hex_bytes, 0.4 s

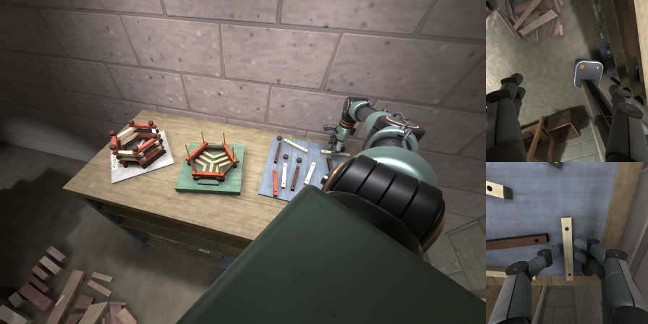R 428 653 624, 0 100 0, 20 0 98, 21, tips 0 -20 145, 12 18 146, -12 18 146. L -481 242 -94, 0 100 0, 71 0 71, 126, tips 0 75 145, 12 -74 147, -12 -74 147. Base. Head -45 50. Camera 1564, 0 77 64, 100 0 0

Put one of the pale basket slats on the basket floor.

8087FF8DB8067EF81BE7D80083B8008007CF8018007D2801800800800800800800000800800800800800800800800800800800800800800
